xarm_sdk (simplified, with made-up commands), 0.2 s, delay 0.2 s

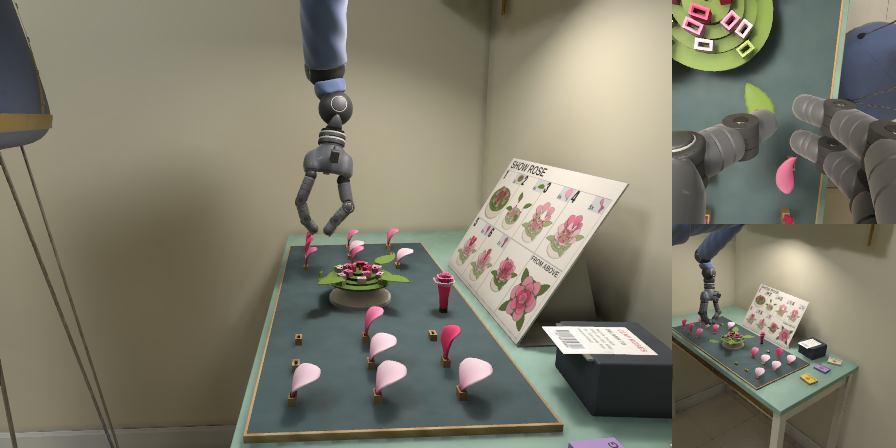R 688 17 938, -22 -25 -94, -96 22 17, 11, tips 0 -17 177, 15 16 178, -15 16 178. Base. Camera 436 -926 1174, 28 93 -23, 96 -29 -2
arm.set_servo_cartesian([688.2, 17.1, 938.0, 170.0, -16.6, -100.2])
arm.set_gripper_position(60)
arm.move_thumb(0.0, -17.2, 176.8)
arm.move_index(15.2, 15.9, 177.8)
arm.move_middle(-15.2, 16.2, 178.1)
base.move(0.0, 0.0, 0.0)

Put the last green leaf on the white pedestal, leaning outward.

arm.set_servo_cartesian([686.9, 35.2, 937.0, 170.6, -15.5, -63.7])
arm.move_thumb(0.0, -17.7, 177.3)
arm.move_index(15.2, 15.8, 177.9)
arm.move_middle(-15.2, 16.3, 178.1)
base.move(0.0, 0.1, 0.0)
